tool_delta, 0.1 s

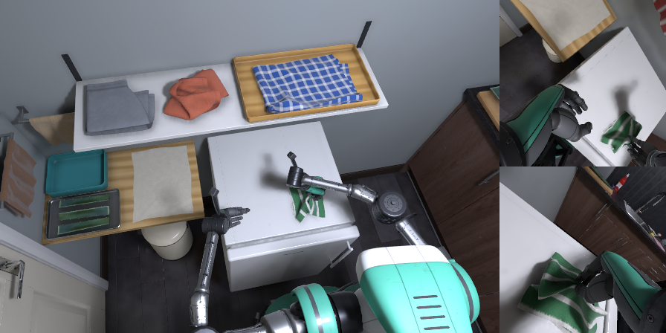R 303 1291 580, 0 100 0, 98 0 20, 2, tips 15 34 125, 21 51 126, 4 51 126, -13 47 122, -28 49 109. L 22 1184 449, 78 49 38, 60 -76 -25, 24, tips 15 -27 124, 21 -66 125, 4 -66 125, -12 -67 121, -27 -69 109. Base. Camera 1360, 4 88 47, 100 -4 0

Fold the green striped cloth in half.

R500500494500500500498t501514496i499493497m501497499r500500500l500500500 L500500500i500499501m500500500r500500500l500500500 B500500500
